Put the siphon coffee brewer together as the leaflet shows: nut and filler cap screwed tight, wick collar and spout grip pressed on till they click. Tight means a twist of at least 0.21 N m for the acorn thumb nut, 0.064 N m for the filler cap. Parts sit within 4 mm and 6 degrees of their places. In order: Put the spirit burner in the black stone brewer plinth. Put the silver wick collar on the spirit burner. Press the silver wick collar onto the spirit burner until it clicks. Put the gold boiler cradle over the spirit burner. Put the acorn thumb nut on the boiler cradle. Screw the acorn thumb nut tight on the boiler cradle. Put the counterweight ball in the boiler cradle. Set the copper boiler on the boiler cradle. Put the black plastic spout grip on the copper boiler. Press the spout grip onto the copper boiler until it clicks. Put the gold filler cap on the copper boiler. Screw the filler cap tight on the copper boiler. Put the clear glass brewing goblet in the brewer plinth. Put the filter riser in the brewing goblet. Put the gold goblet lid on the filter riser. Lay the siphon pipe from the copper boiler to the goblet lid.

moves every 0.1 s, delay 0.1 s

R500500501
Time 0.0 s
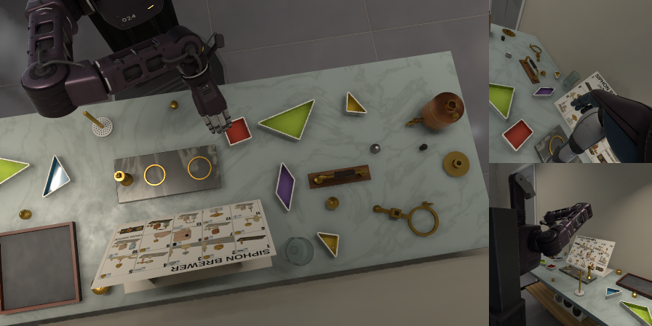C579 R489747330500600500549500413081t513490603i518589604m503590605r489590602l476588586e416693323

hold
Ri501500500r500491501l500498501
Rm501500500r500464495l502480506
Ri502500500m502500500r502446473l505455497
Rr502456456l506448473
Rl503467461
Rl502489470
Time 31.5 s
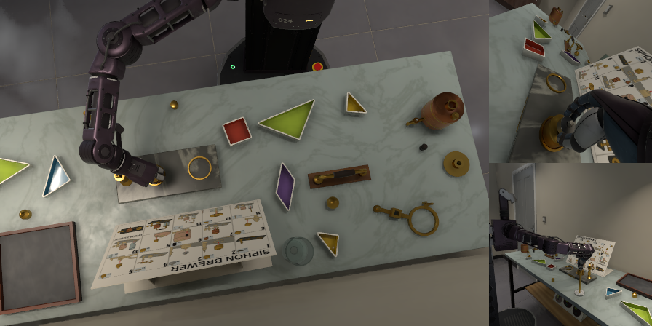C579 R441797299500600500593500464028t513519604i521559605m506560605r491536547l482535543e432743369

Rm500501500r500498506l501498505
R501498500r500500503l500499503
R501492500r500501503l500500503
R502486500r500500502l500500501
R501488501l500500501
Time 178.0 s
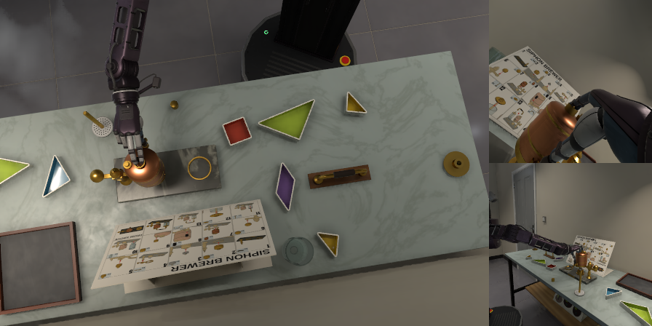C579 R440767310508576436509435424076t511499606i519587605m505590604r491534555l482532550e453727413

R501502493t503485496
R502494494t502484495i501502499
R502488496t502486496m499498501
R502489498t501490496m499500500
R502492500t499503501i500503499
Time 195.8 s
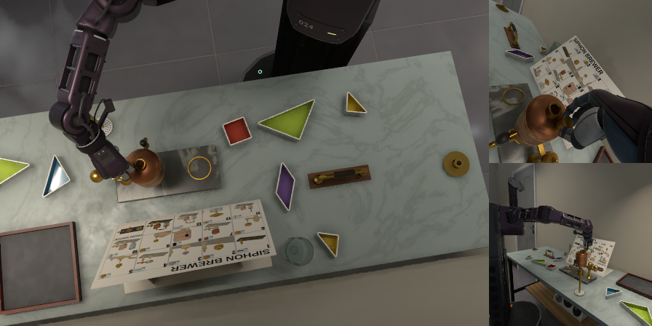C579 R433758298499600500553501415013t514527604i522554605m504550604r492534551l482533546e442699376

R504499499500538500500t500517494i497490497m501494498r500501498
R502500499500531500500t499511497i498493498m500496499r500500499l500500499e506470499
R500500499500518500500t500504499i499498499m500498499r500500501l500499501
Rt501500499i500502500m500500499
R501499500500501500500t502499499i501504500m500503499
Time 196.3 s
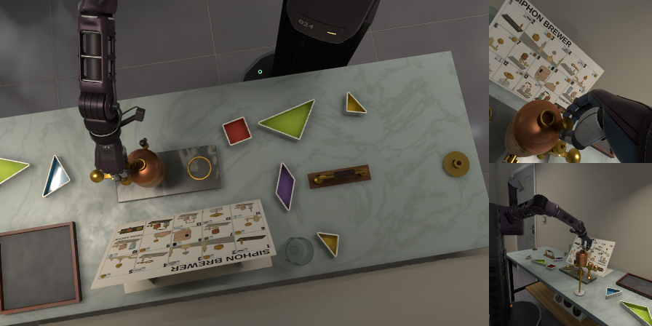C579 R433758298500600500498500400016t512524604i521554605m505551605r492534549l482533544e443687380

Rt501496499i501506500m500505500
Rt501495500i500505500m500508501r500500502l500500502
Rt500496501i499502500m500505501
Rt499499501l500500502
R502500501500497500500i499499500r500500502l500501502
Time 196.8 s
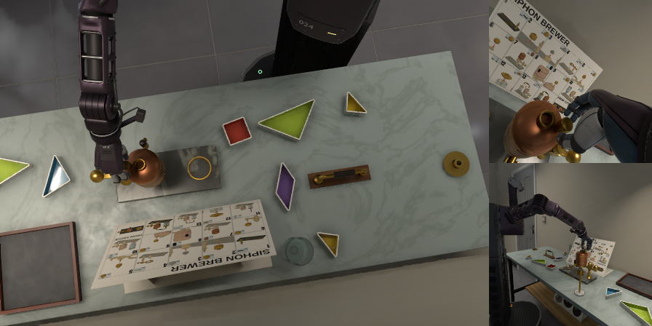C579 R433758297500600500497500400028t513519604i521560605m505559605r492534552l482532547e443686380

R503500501500483501500l501501502
R502500501500468501500r500500502l501500501
R500500501500459500500r500500502l500500501
R501499501500455500500l500500501
R502499500499454500500
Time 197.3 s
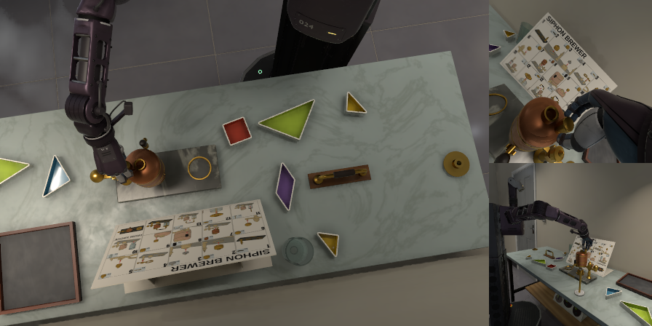C579 R433758298500600501534501406027t512519605i520559605m505559605r492534554l482533549e441696379

R502499500499456500500
R502500500500471500500
R502500500500488500500
hold
Rt500505500i500496500m501496500
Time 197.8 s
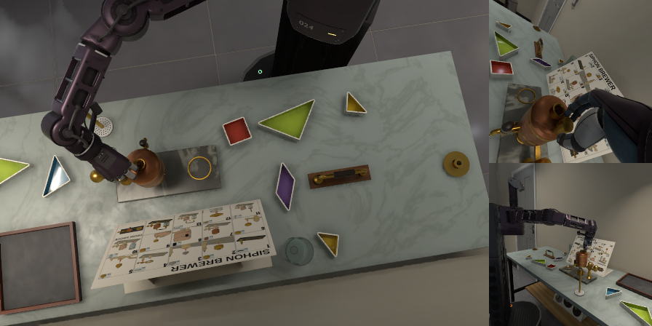C579 R433758297500600499581499441027t512519605i520559605m505559605r492534555l482533550e446703365

hold
Rt500505500i500496500m500495500
Rt500501500i500499500m499500500
Rt502517495i499492498m499493497r500500499l500500499
Rt504534484i497484494m499485493r500500498l500500498
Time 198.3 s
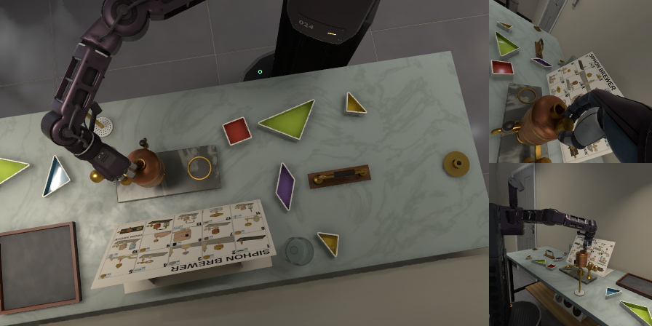C579 R433758297500600500581500441020t513523605i520555605m505555605r492534555l482533550e446703365

R501499501500502500500t507544471i496477489m499478488l501500498
R502499500500516500500t506542473m500480489r500500498l501500498
R502499500501533501500i495477489m500478488r500500498l501501498e487485534
R502499502500543501500t506538476i492484493m499478489r500500498l500500498
R501500501500544500500t506532482i493490496m501481491r500500498l500500498
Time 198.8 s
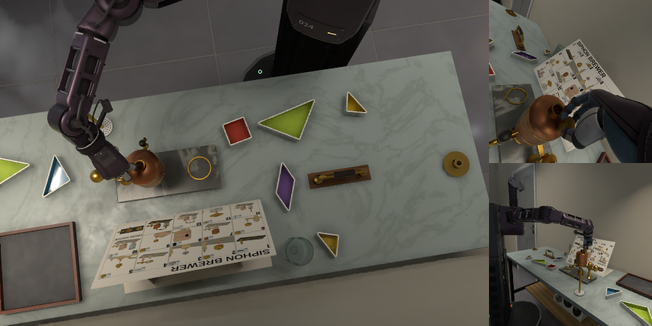C579 R433758298499600501559501419010t511529603i524548603m503555605r492534552l483534547e443700372

R501500500500541500500t506525488i495492497m502485493r500500498l500500498e496484523
R502500499500536500500t506517493i496493498m502488495r500500498e501478510
R500500498499530499500t503511497i498495499m502492497e507469498
R499499499500517499500t499503499i499498499m499498499r500500501l500500501
Rt498500499i501500499m499502500
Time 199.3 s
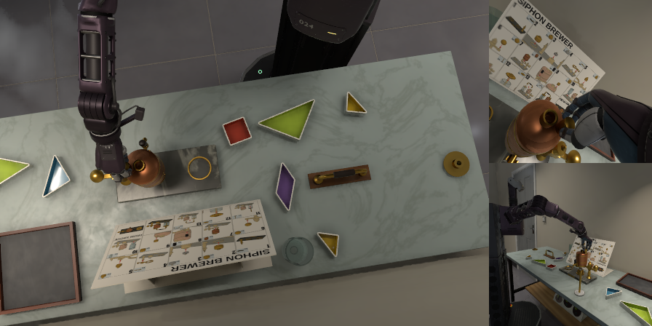C579 R433758298500600500499500400014t513527604i522552605m504555605r492534549l482534545e442688381

Rt498499499i501502499m499504500
Rt499494499i501505500m499507500r500500501
Rt500494500i499507501m501505500r500500502l500499502
Rt501494500i497506501m502500500r500501503
Rt501498501i497502501l501499502
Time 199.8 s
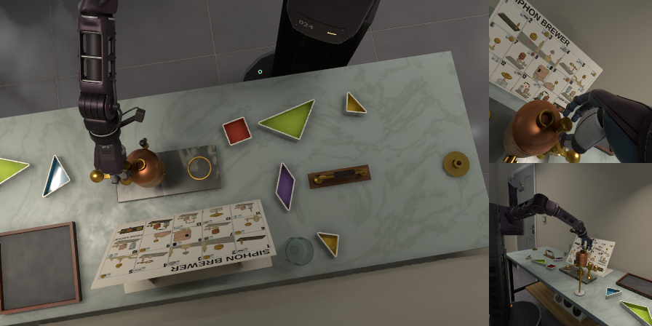C579 R433758297500600500497500400027t511520603i523558605m503561605r492533552l482533547e443686380

R503500501500496500500t501500501m502498500r500500502l500500501
R503500501500482501500r500500502l500500501
R502500501500467501500l500500501
R501499501500458500500l500500501
R501499501500455499500l500500501
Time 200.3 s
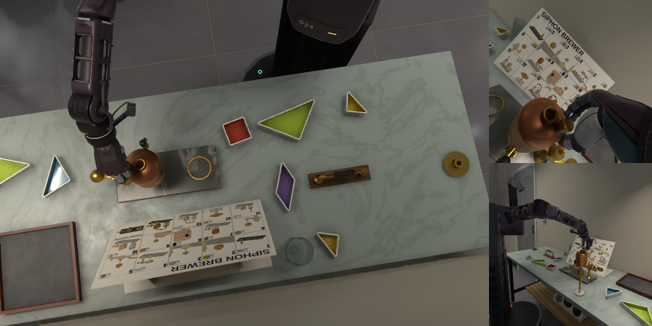C579 R433758298499600501529501404027t512519604i520559605m505559605r492534555l482532549e442693380

R502499500499454500500
R502500500499458500500
R502500500500473500500
R502499500500489500500
hold
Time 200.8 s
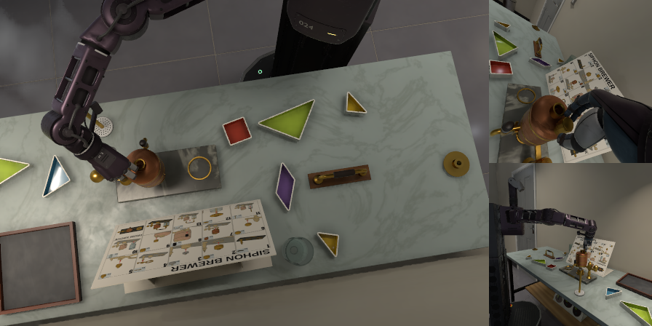C579 R433758297500600500581500441027t512519604i520559605m505559605r492534555l482532550e446703365

R501499502t500505500i500495500m500495500
hold
Rt500505500i500495500m500495500
Rt501500500i500499500m500499500
Rt502518494i498491497m500492497r500500499
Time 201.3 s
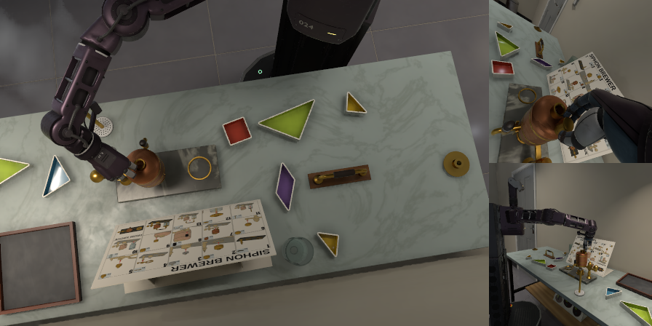C579 R433758297500600500581500441019t512523605i520555606m505555605r492534555l482532550e446703365

Rt504534483i497483493m499484492r500500497l501501498
R501499501500503500500t507543472i496477489m499479488
R502499500500518500500t507541473i497477489
R502499500500534501500t507541473i495476489m500479488r500500498l500500498
R502499502500544501500t506538476i493478490m500480489r499500498
R502499502500545500500t505534481i495480492m501483492r499500498l500500498
